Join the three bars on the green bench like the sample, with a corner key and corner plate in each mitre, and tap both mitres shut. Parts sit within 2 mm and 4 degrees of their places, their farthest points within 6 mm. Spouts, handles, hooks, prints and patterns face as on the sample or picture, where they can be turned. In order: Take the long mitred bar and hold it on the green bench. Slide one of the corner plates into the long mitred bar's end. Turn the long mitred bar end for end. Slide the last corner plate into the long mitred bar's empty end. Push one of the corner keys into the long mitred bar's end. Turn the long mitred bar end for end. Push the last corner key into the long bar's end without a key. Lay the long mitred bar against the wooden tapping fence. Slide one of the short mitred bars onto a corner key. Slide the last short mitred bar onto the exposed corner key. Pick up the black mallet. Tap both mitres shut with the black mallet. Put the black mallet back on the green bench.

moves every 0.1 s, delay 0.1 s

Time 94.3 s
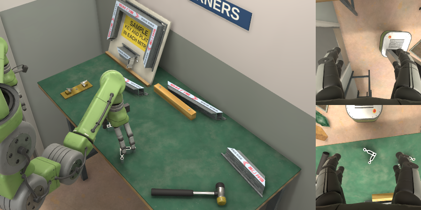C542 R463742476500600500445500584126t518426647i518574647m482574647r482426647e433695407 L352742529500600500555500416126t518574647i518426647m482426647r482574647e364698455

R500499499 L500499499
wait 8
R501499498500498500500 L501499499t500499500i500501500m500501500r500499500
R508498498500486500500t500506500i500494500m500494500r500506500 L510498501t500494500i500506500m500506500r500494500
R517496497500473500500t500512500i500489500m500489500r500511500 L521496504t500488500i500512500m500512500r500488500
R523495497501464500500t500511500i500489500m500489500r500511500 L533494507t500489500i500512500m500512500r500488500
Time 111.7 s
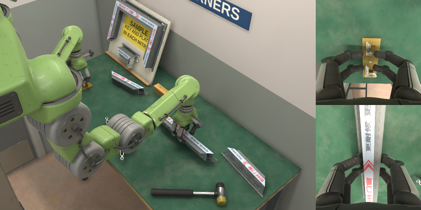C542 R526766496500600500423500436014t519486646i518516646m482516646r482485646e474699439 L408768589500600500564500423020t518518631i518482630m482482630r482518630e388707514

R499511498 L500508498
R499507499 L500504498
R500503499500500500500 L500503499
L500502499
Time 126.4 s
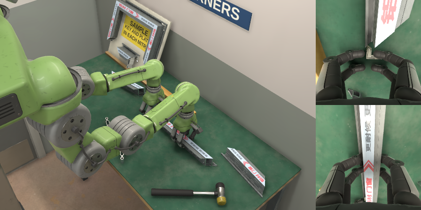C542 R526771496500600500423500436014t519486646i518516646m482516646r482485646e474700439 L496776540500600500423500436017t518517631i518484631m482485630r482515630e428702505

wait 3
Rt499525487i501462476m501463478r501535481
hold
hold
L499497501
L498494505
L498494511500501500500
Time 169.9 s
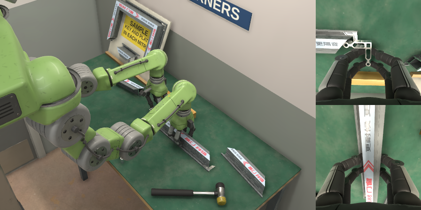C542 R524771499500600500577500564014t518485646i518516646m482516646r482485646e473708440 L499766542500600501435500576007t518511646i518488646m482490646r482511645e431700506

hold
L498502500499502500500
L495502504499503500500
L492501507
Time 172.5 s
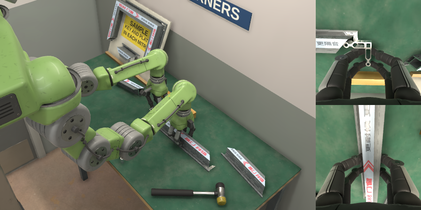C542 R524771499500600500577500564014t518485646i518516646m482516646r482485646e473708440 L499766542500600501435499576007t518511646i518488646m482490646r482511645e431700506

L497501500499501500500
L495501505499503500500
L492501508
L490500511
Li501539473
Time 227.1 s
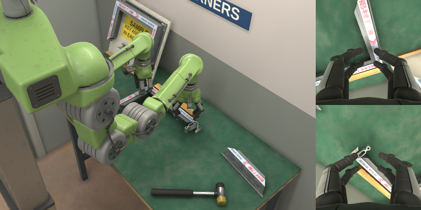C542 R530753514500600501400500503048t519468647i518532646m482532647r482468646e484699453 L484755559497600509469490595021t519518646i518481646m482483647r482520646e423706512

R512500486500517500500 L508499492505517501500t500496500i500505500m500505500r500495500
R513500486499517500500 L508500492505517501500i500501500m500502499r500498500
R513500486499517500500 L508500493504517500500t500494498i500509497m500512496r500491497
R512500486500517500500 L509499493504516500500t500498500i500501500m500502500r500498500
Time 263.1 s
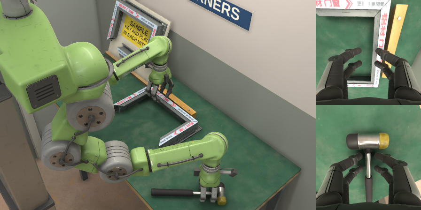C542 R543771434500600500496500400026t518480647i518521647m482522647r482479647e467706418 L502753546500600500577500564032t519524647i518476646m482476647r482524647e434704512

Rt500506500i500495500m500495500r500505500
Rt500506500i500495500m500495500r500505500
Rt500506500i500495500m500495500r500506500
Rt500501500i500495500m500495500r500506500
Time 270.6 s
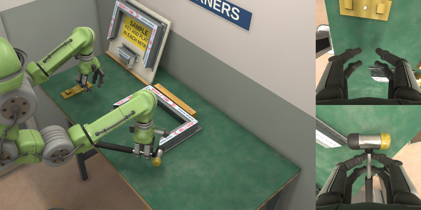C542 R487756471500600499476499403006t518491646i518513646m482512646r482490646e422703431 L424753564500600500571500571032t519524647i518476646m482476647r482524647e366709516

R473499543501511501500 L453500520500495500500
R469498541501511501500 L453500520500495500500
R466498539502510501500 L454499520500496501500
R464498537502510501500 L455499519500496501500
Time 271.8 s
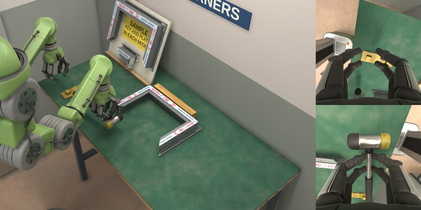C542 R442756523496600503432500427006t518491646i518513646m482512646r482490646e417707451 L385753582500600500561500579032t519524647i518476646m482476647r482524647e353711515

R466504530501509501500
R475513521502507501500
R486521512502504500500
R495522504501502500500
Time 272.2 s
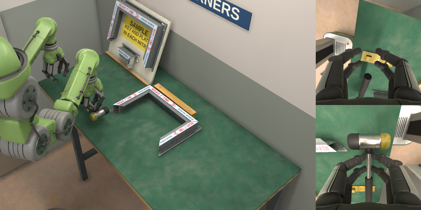C542 R430759535496600504424500435006t518490646i518513646m482512646r482490646e415708457 L385753582500600500561500579032t519524647i518476646m482476647r482524647e353711515

R500519499
R501511498
hold
hold
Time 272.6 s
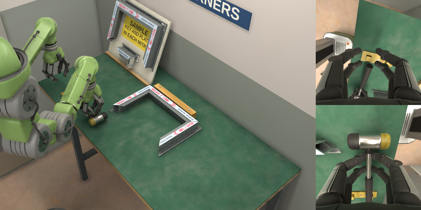C542 R429768536496600505423500436006t518491646i518513646m482512646r482490646e415710457 L385753582499600500561500579032t519524647i518476646m482476647r482524647e353711515

hold
hold
hold
R501498497
L500498497
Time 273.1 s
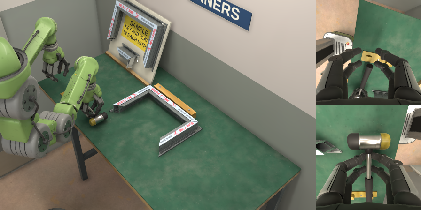C542 R429767536496600505423500436006t518491646i518513646m482512646r482490646e415710457 L385753582500600500561500579032t519524647i518476646m482476647r482524647e353711515

hold
R500498498 L500499498
L500499499
hold
R507498513
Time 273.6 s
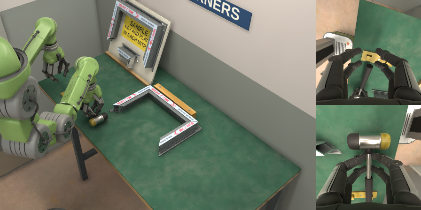C542 R429767535496600505423500436006t518491646i518513646m482512646r482490646e415710457 L385753582500600500561500579032t519524647i518476646m482476647r482524647e353711515

R521498537
R529498552
R513497524
R490497481
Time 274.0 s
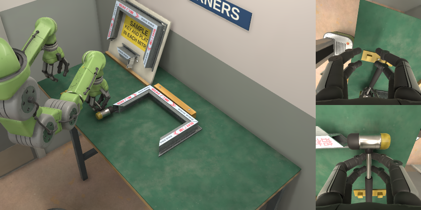C542 R436768550495600504423499436006t519493645i518515646m482512645r482489646e420703472 L385753582499600500561500579032t519524647i518476646m482476647r482524647e353711515

R480497459t500522487i500460475
R479498458
R486498473
R495499491
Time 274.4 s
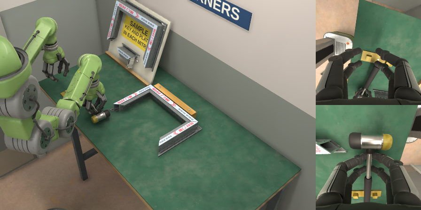C542 R430767538496600506423501436006t519492646i518514646m482512646r482489646e415710459 L385752581500600500561500579032t519524647i518476646m482476647r482524647e352711514

R511499521
R525500547
R526498549
R506497509
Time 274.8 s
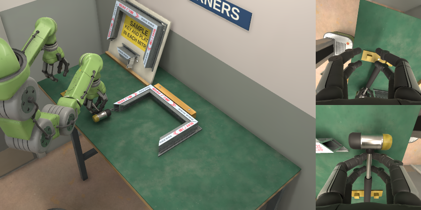C542 R434768545496600505423500436006t519492646i518514646m482512646r482489646e418706467 L385752582500600500561500579032t519524647i518476646m482476647r482524647e353711515

R486496469e490513470 Le500501500
R478497455i500459473m500465479
R481498462
R489499479
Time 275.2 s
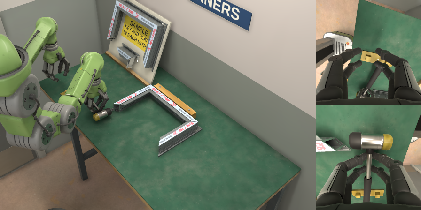C542 R432767541496600506423500436006t519492646i518514646m482512645r482489646e416708461 L385752582500600500561500579032t519524647i518476646m482476647r482524647e352711514

R499499500
R515500529
R527500551
R521497539
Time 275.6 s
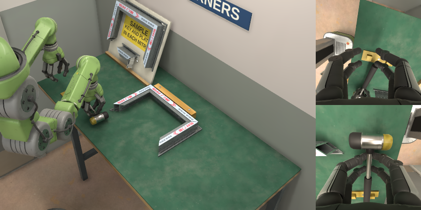C542 R432768540496600505423500436006t519492646i518514646m482512645r482489646e416708462 L385752581500600500561500579032t519524647i518476646m482476647r482524647e353711515

R498497495
R483497465t499521488i501460474m501466479
R479498459
R485498471
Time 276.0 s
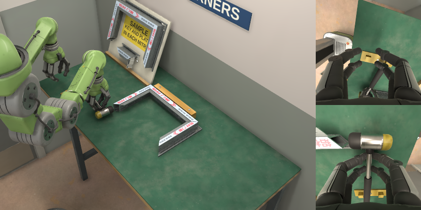C542 R432767542496600505423500436006t519492646i518514646m482511645r482489646e416708461 L385753582500600500561500579032t519524647i518476646m482476647r482524647e352711514

R493499487
hold
hold
hold
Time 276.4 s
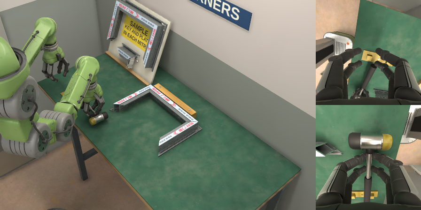C542 R430767537496600506423501436006t518492646i518513646m482511645r482489646e415709458 L385752581500600500561500579032t519524647i518476646m482476647r482524647e353711515

hold
R499497496
R498497495
hold
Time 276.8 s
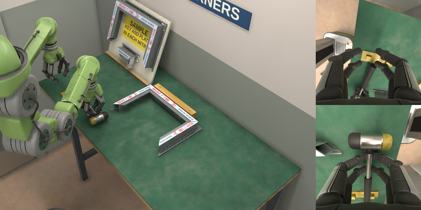C542 R430767537496600505423500436006t518492646i518513646m482511645r482489646e415709458 L385753582500600500561500579032t519524647i518476646m482476647r482524647e353711515

hold
hold
R500499499
hold
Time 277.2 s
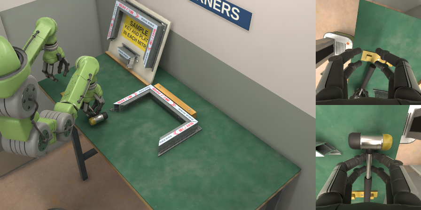C542 R429767536496600505423500436006t518492646i518513646m482511645r482489646e415709458 L385753582500600500561500579032t519524647i518476646m482476647r482524647e353711515

R506498490i501461474m501466480r501535478
R514498481
R522499470
R529498463
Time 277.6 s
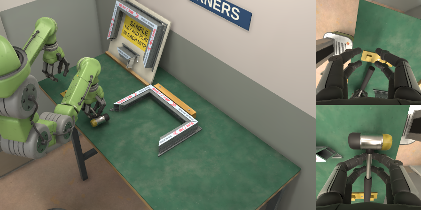C542 R433767531496600505423500436006t518492646i518513646m482511646r482489646e416711452 L385753582500600500561500579032t519524647i518476646m482476647r482524647e353711515

R533498458
R534499457
R534499457
R534499457
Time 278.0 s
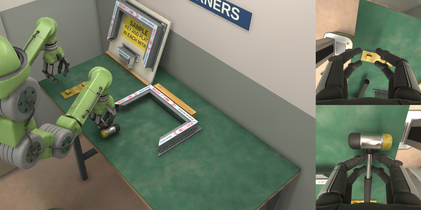C542 R445767516496600506423500436006t518492646i518513646m482511646r482489646e416713443 L385753582500600500561500579032t519524647i518476646m482476647r482524647e353711515

R534499457
R533499457
R533499456
R534498457
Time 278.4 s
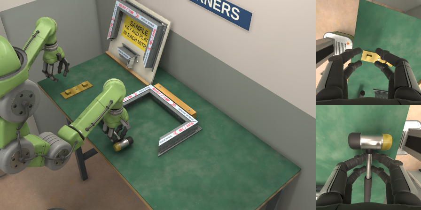C542 R460767498495600506423500436006t518492646i518513646m482511646r482489646e416713433 L385753582500600500561500579032t519524647i518476646m482476647r482524647e353711515

R533499458
R532499461
R525499468
R518499476
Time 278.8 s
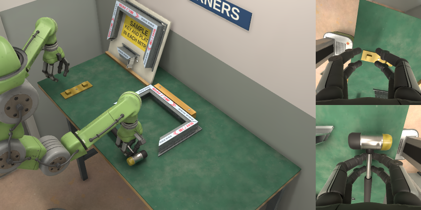C542 R474767481495600506423500436006t518492646i518513646m482511646r482489646e417713429 L385752582500600500561500579032t519524647i518476646m482476647r482524647e353711515

R510498487
R503498495
hold
hold
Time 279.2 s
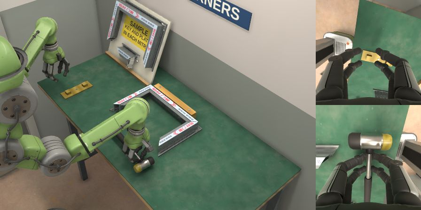C542 R479767474496600506423500436006t518492646i518513646m482511646r482489646e418712429 L385752581499600500561500579032t519524647i518476646m482476647r482524647e353711515

hold
hold
R500498500
R500499502
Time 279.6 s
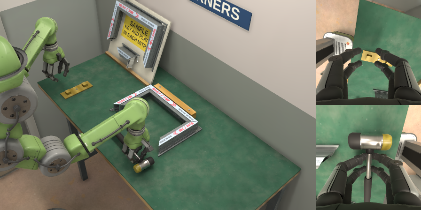C542 R479767474496600505423500436006t518492646i518513646m482511646r482489646e418712429 L385752582499600500561500579032t519524647i518476646m482476647r482524647e353711515

R500499502
hold
hold
R517499532e526492522 Le500501501
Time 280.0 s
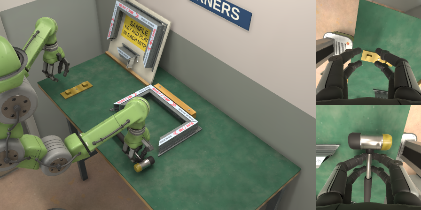C542 R480767475496600505423500436006t518492646i518513646m482511646r482489646e418712429 L385752582499600500561500579032t519524647i518476646m482476647r482524647e353711515

R532499559
R517496532i501461473m501467480r501535477
R490498482
R479497460t499520488i501460473m501467480r501536476
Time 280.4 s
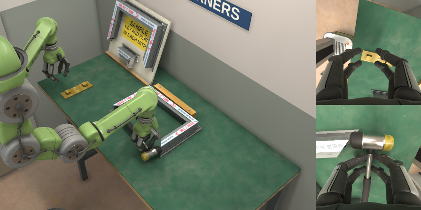C542 R485768485495600505423500436005t518492646i518513646m482511645r482489646e426710436 L386753582499600500561501579032t519524647i518476646m482476647r482524647e353711515

R477497461
R486497476
R497499494t500523487i501462475m501468481r501536477
R517500529
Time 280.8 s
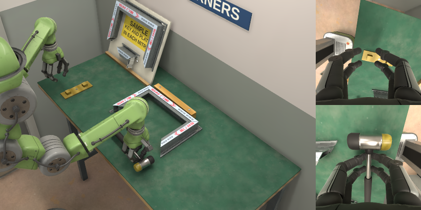C542 R479767475496600506423501436005t518491646i518512645m482511645r482489646e418711429 L384752581500600500561500579032t519524647i518476646m482476647r482524647e353711515

R532500558
R519498535
R492498486500500500500
R479496460t499520489i501460474m501468481r501537476
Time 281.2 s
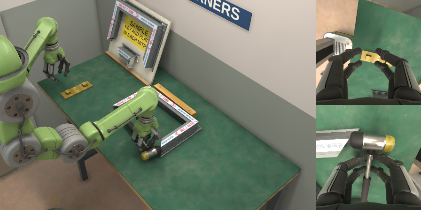C542 R486768486495600505423499436005t518491646i518512646m482511645r482489646e426710436 L386753582499600500561501579032t519524647i518476646m482476647r482524647e353711515

R476497458t500523487i501462474m501468481r501537476
R485498474
R496499493
R515500527
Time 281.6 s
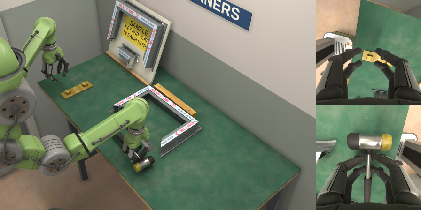C542 R479767475496600506423501436005t518491646i518512645m482511645r482489646e418711429 L384752581500600500561500579032t519524647i518476646m482476647r482524647e353711515

R531500557
R521498538
R494497489
R479497462
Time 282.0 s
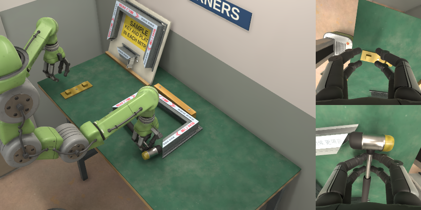C542 R486768487495600505423499436005t519491646i518512645m482511645r482488646e427710436 L386753582499600500561501579032t519524647i518476646m482476647r482524647e353711515

R478497462
R486498476
Ri501463475m501468481r501537476
R501500500
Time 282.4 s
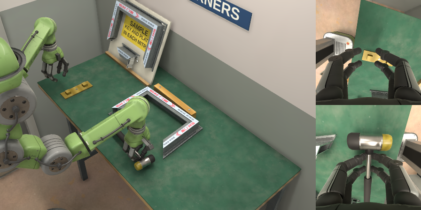C542 R480767476496600506423501436005t518491646i518512645m482510645r482488646e419711430 L384752581500600500561500579032t519524647i518476646m482476647r482524647e353711515

hold
hold
hold
hold
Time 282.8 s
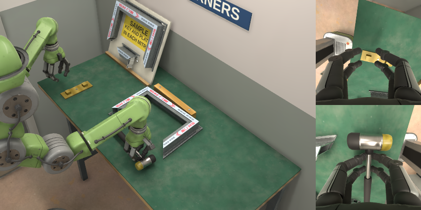C542 R480768477495600505423500436005t518491646i518512645m482510645r482488646e419711430 L385753582499600500561501579032t519524647i518476646m482476647r482524647e353711515

R497497497
hold
hold
hold
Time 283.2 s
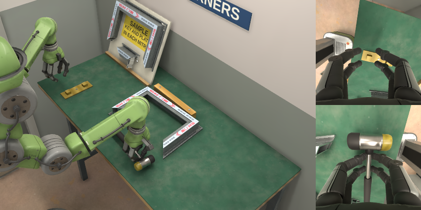C542 R480767476496600505423500436005t518491646i518512645m482510645r482488646e419711429 L385752581500600500561500579032t519524647i518476646m482476647r482524647e353711515

R503499494500498500500
R506498489500496500500
R506498488500495500500
R505498489500496500500t499523487i501463476m501468481r501537475
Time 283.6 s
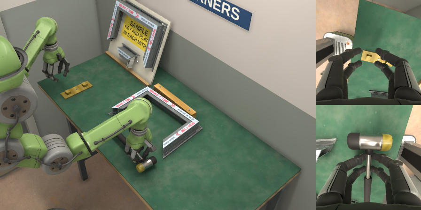C542 R482767473495600505426500433005t518491646i518512645m482510645r482488646e419711429 L385753582499600500561500579032t519524647i518476646m482476647r482524647e353711515

hold
hold
hold
hold
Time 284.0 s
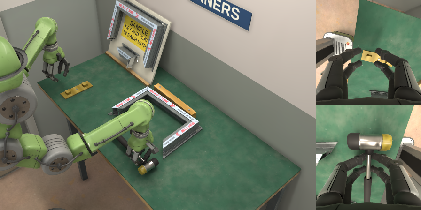C542 R483767471495600505427500431005t518491646i518512645m482511645r482489646e420711429 L385753582499600500561500579032t519524647i518476646m482476647r482524647e353711515

hold
R500499500
hold
R500499500
hold
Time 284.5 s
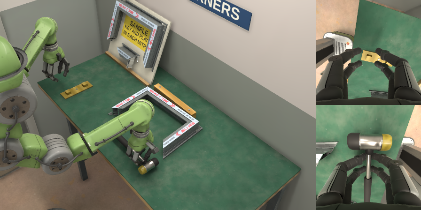C542 R483767472495600505427500431005t518491646i518512645m482511645r482489646e420711429 L385752581499600500561500579032t519524647i518476646m482476647r482524647e353711515

hold
R516499535
R528498561
R514496531
R490498480
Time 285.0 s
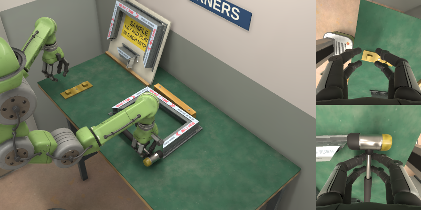C542 R489768484495600505427499431005t518491646i518512645m482511645r482489646e430709437 L385752581500600500561500579032t519524647i518476646m482476647r482524647e353711515

R481497458t500521488i501460474m501468481r501537475
R481496461t501521487i500472483m500470481r500529482
R488498477m500470480
R499499498
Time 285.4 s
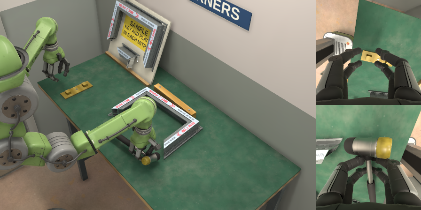C542 R483767472495600505427500432000t518495645i518505643m482506644r482497642e420711429 L385752581500600500561500579032t519524647i518476646m482476647r482524647e352711515

R517500535t500495502i500507503m500502502r500494504
R528500560m500500502r500497504
R513498529m500504502r500498503
R490498479r500502501
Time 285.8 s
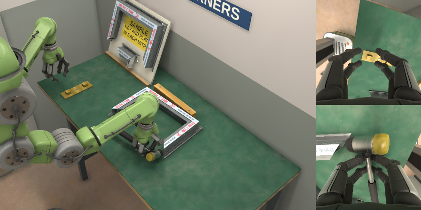C542 R489768485495600505427499431001t518492646i518509645m482509646r482494645e430709437 L385752581500600500561500579032t519524647i518476646m482476647r482524647e353711515

R478499457501500499500t500509496i500487495m500488494r500514493
R481496463t500519490i500473486m500472484r500527484
R490497480t500527483i500463476m500461474r500531478
R498499495t500525485i500465478m500466477r500530478
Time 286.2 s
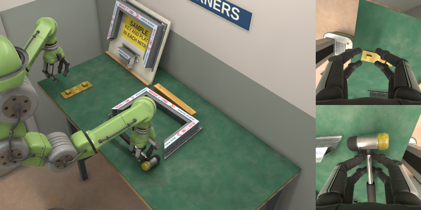C542 R484767474496600505427501431002t518492646i518510646m482507645r482497645e421711430 L385752581500600500561500579032t519524647i518476646m482476647r482524647e352711515

Rt500519488m500466477r500531478
R501500502r500530479
R500498498t500495503i500504503m500502502r500496503
R505495489499498499500t500505498i500490496m500487494r500510496
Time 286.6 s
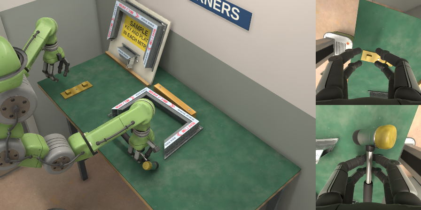C542 R484768473495600505427500431000t518496644i518505644m482505645r482498644e421711430 L385753582499600500561501579032t519524647i518476646m482476647r482524647e353711515

R512492481499495498500t500515492i500478487m500474484r500523486
R519492477499493498500t500523486i500468478m500465475r500533476
R524493476498492499500t500519487i500472480
R530495477498490499500t501521487i500470480m500465476r500533477
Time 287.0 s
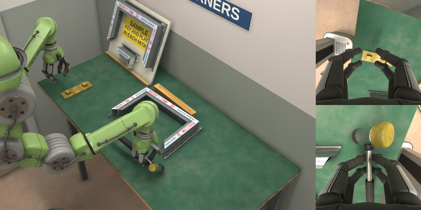C542 R488766467497600504432501427000t518496645i518504644m482506646r482496645e422710429 L385752581500600500561500579032t519524647i518476646m482476647r482524647e353711515

R535497477499488498500
R537499477499486498500
R537499477499485499500t500522486
R537500478499485499500
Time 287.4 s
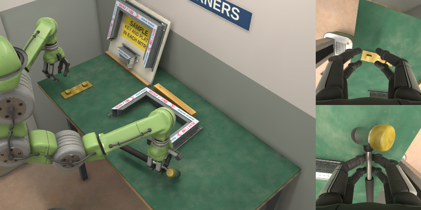C542 R503765457497600502446500416000t518496645i518503644m482506646r482497645e432707430 L385753582499600500561500579032t519524647i518476646m482476647r482524647e353711515

R537500478500485498500
R538499478500486498500e531486499 Le501501501
R538499478499486498500
R538499478499485498500
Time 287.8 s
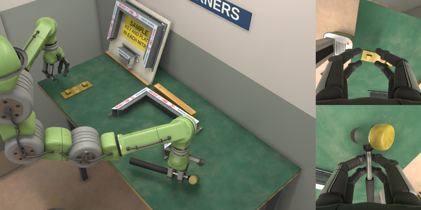C542 R522766446498600501468500405000t518495645i518503644m482506646r482497644e449700430 L385752581499600500561500579032t519524647i518476646m482476647r482524647e353711515

R537499479500485498500
R536499480500486498500
R532500481500488498500i500470479
R523504487500491498500
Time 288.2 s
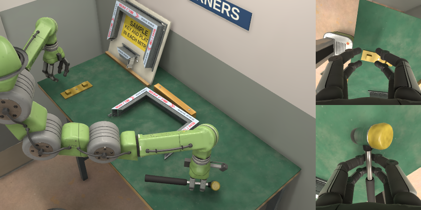C542 R536767438498600500487500401000t518495645i518503644m482506646r482497644e461695428 L385752581499600500561500579032t519524647i518476646m482476647r482524647e353711515

R513508493500495498500
R504509497
R499508500
R498507501500500499500
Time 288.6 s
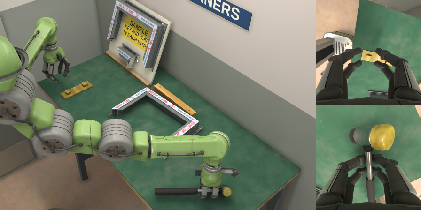C542 R544770434499600500495500400000t518496645i518503644m482506646r482497644e468692427 L385752581499600500561500579032t519524647i518476646m482476647r482524647e353711515

R498505501
R499502500
hold
hold
